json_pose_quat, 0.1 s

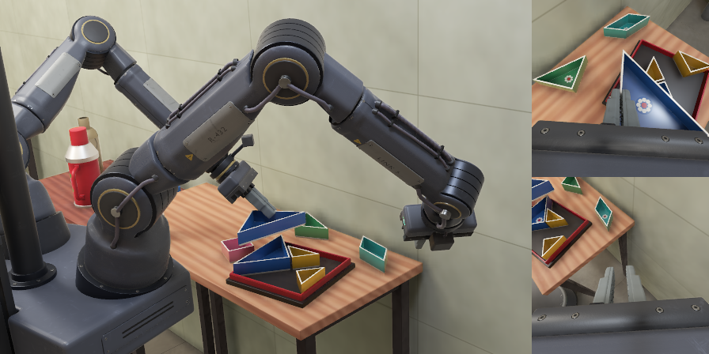R 421 -526 842, 54 46 -70, 64 -77 0, 16. L 507 -108 785, 28 -63 -72, -91 -40 0, 2. Camera -597 -1005 1375, 73 59 -34, 61 -79 -7
{"right": {"position": [0.421, -0.526, 0.842], "rotation": [0.132, -0.869, -0.313, -0.361], "gripper": 0.016}, "left": {"position": [0.507, -0.108, 0.785], "rotation": [0.201, 0.777, -0.507, 0.313], "gripper": 0.002}}

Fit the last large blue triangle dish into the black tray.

{"left": {"position": [0.494, -0.127, 0.785], "rotation": [0.228, 0.733, -0.571, 0.292], "gripper": 0.000}}
